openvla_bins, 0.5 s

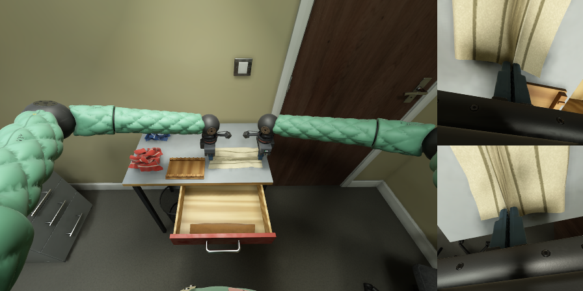R 208 55 897, 0 69 73, 0 -73 69, 2. L -39 57 894, 0 69 73, 0 73 -69, 2. Base. Head 0 46. Camera 1517, 0 -69 -72

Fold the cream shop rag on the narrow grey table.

128 135 133 128 128 128 5 128 135 133 128 128 128 0 128 128 128 128 128
